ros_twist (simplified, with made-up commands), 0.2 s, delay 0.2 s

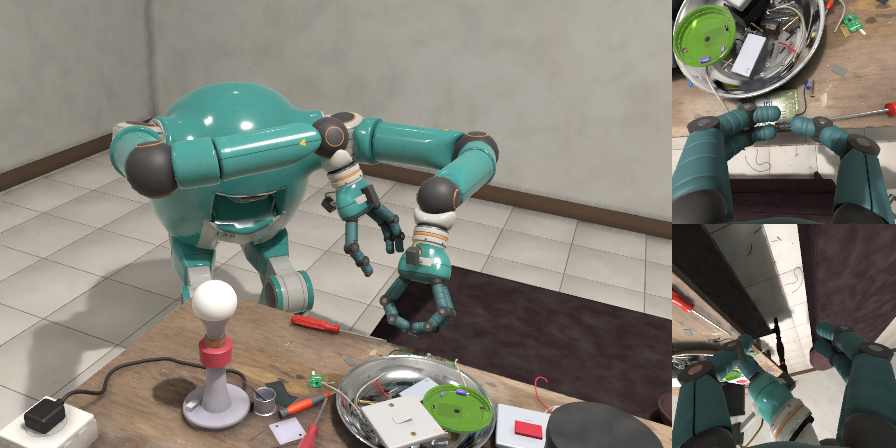R 580 140 100, 35 35 -87, -53 84 13, 70, tips 0 -44 146, 12 43 147, -12 43 147. L 740 128 42, 47 -36 -81, -76 -63 -16, 11, tips 0 15 129, 12 -11 130, -12 -15 131. Camera 1538 -358 663, -83 35 -42, 36 93 6

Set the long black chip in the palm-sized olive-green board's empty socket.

right_twist: {linear: {x: 0.071, y: 0.005, z: -0.036}, angular: {x: 0.00, y: 0.00, z: 0.00}}
right_gripper: {position: 0.070}
right_thumb: {thumb_x: 0.000, thumb_y: 0.000, thumb_z: 0.000}
right_index: {index_x: 0.000, index_y: 0.000, index_z: 0.000}
right_middle: {middle_x: 0.000, middle_y: 0.000, middle_z: 0.000}
left_twist: {linear: {x: 0.026, y: 0.069, z: -0.018}, angular: {x: -0.04, y: -0.04, z: 0.03}}
left_gripper: {position: 0.008}
left_thumb: {thumb_x: 0.000, thumb_y: 0.000, thumb_z: 0.000}
left_index: {index_x: 0.000, index_y: 0.000, index_z: 0.000}
left_middle: {middle_x: 0.000, middle_y: 0.000, middle_z: 0.000}
